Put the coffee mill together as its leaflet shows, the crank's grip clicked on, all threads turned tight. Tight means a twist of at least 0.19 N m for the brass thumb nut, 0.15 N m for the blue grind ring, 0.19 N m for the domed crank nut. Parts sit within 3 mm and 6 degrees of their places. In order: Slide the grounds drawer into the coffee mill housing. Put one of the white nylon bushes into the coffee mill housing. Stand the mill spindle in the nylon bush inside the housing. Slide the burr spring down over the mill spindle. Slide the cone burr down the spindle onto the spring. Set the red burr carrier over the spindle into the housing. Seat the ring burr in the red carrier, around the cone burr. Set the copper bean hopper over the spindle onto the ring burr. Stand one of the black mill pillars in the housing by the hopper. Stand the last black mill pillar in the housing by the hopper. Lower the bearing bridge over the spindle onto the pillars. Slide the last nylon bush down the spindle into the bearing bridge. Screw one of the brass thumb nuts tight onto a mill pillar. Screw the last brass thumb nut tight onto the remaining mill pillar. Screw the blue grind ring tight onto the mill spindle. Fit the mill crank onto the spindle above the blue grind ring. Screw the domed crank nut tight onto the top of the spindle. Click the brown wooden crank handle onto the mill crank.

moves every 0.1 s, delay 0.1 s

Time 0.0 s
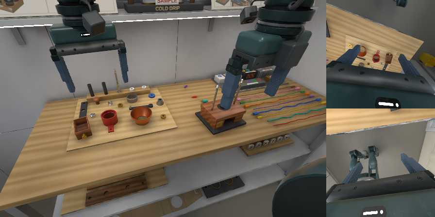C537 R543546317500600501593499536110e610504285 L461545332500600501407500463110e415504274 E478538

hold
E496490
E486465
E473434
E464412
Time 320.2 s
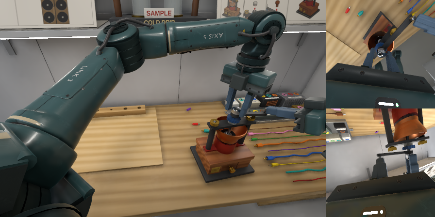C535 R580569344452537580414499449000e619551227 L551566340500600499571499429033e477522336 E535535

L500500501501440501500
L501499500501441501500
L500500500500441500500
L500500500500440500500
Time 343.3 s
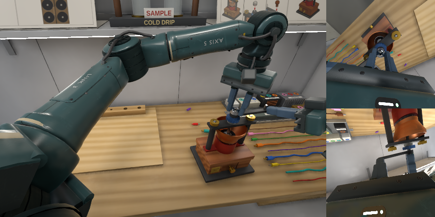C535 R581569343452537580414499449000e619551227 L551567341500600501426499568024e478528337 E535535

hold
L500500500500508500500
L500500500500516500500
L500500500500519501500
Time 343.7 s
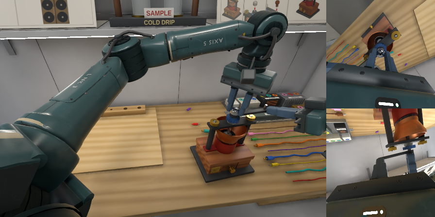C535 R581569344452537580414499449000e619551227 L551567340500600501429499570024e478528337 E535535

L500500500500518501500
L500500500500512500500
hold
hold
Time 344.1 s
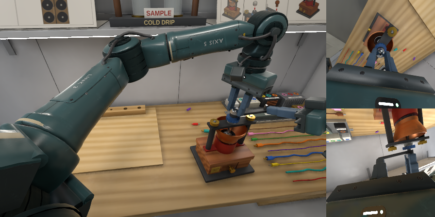C535 R581569344452537580414499449000e619551227 L551567341500600502447499585024e478528337 E535535

hold
hold
R499501501500500500540 L499500499500501500526
hold
L500500500
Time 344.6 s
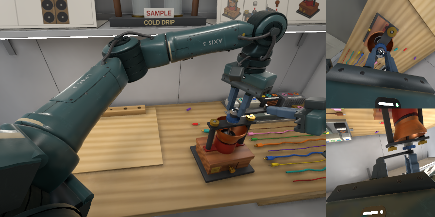C535 R580569344452537580414499449003e619551227 L551567340500600502448499585030e478529337 E535535

hold
hold
hold
hold
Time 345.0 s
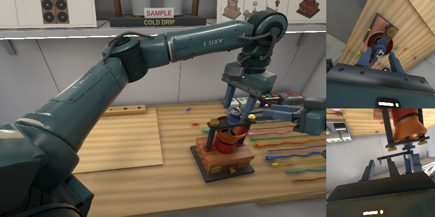C535 R580569344452537580414499449040e619551227 L551567340500600502448499585050e478529337 E535535

hold
R502498496 L500496500
R506496491 L500490500
R511491482 L496485500500497501500
R517487472 L488485501499491501500e492487500
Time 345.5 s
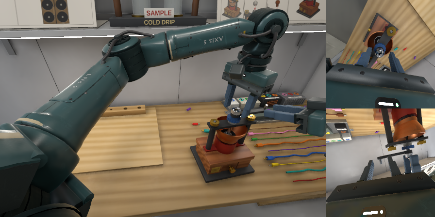C535 R582568341452537580414499449040e621551223 L551564340500600502448499585050e478527337 E535535

R521483466 L474491502498481502500e476485503
R522483464 L458501503498469503500e461491507
R519485469 L447510504497460503500
R514490478 L441513504495456503500
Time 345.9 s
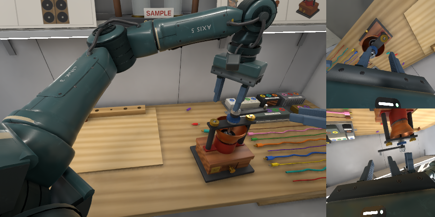C535 R590561328453537580414499449040e624549211 L540561341497600499427499568050e468523339 E535535

R507494488 L439513504494454502500
R502498496 L440513504495454502500
L441513504495454501500
R500500500 L442513504495454500500
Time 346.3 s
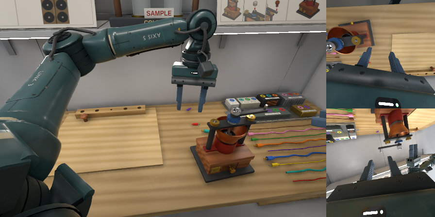C535 R593558322453537580414499449040e625549205 L515567343499599490400499508050e443528340 E535535

L442513505495454499500e433513477
R500500500 L443513506495454498500e438512471
L445514511495454497500e441517466
L448516518496454497500
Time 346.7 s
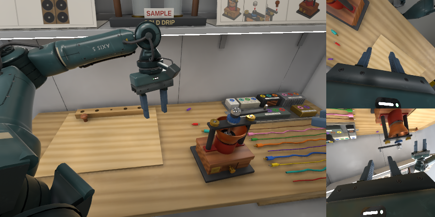C535 R593558322452537580414499449040e625549205 L490573346510598485418500443050e414533331 E535535

L450518525497454496500
L451519530498454496500
L453519532500455496500
L453519533501455496500
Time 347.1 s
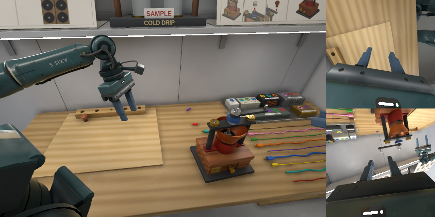C535 R593559322452537580414499449040e625549205 L468580356525596492473499404050e395541316 E535535

L451519534501454495500
L451520534502455495500
L451520535503455496500e489505478
L450519535503455497500e492505483
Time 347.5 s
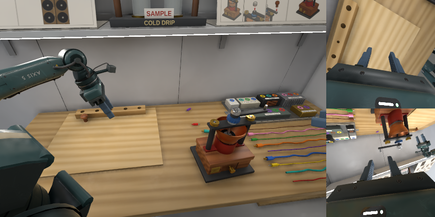C535 R593559322452537580414499449040e625549205 L447589370531594513540499408050e386543303 E535535

L448519535504454497500e494503487
L448519534505454498500e497500493
L448519533505455499500e500499500
L449518532506457500500e503499506
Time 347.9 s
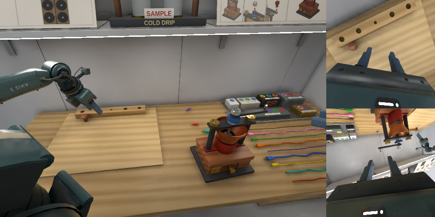C535 R593559322452537580414499449040e625549205 L425597385519591536589499454050e383544297 E535535

L458515526505464500500
L471510518504474500500
L484506510502486501500
L494502504501494501500
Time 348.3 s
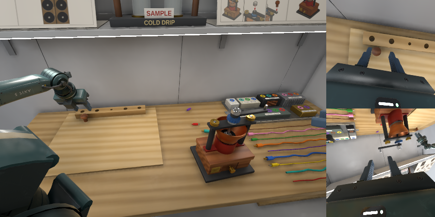C535 R593559322452537580414499449040e625549205 L407604396498589546600499506050e385544300 E535535

hold
L501500500
hold
L500503500
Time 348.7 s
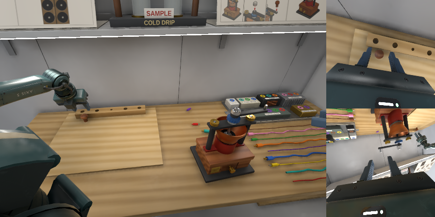C535 R593559322452537580414499449040e625549205 L405604397495588547599500511050e385544301 E535535

L500507500
L500514500
L501521499
L501522499
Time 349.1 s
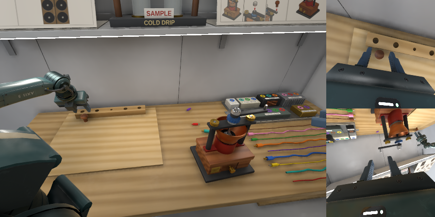C535 R593559322452537580414499449040e625549205 L405607397495588547599500511050e385544302 E535535

L500517499
L500510500
hold
hold
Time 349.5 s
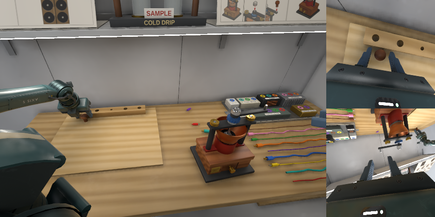C535 R593559322452537580414499449040e625549205 L405615397495588547599500511050e386543303 E535535

hold
L500500500500500500460
L500500500500500500460
L500500500500500500460
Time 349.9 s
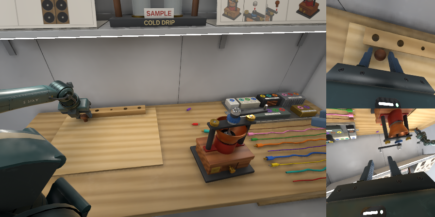C535 R593559322452537580414499449040e625549205 L405615397495588547599500511040e386543303 E535535

L500500500500500500464
hold
hold
L500497500
L500491500
